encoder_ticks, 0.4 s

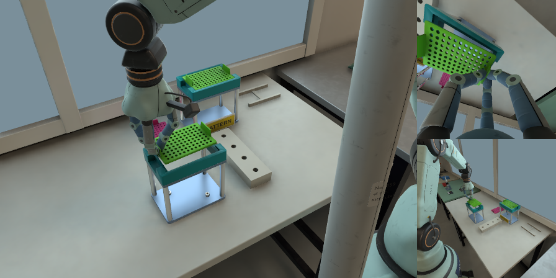R joints -59 19 100 -9 56 -42, 250 410 183, 1 0 -100, -27 96 0, 0, tips 0 -8 146, 5 4 146, -5 5 145. Torso joints 272. Base. Camera -291 432 634, 75 -18 -64, -25 -97 -2
1379,2267,3189,1946,2687,1567,0,0,-8,146,5,4,146,-5,5,145,272,0,0,2048

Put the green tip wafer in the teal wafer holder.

1378,2265,3191,1947,2691,1569,19,0,12,133,-18,-10,127,17,-10,126,272,0,0,2048
